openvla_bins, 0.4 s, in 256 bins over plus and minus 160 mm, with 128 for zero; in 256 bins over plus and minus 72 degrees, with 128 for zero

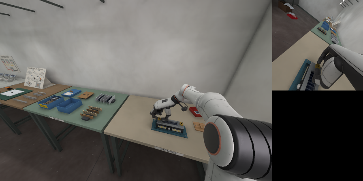R 176 224 698, -4 89 45, -94 -18 28, 7, tips 24 45 154, 25 86 156, 9 61 95, -14 57 85, -30 57 76. Base. Camera 576, 0 -89 -45

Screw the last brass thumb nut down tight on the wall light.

130 128 127 128 182 155 0 128 128 128 128 128 128 128 128 126 127 128 126 128 128 127 128 128 128
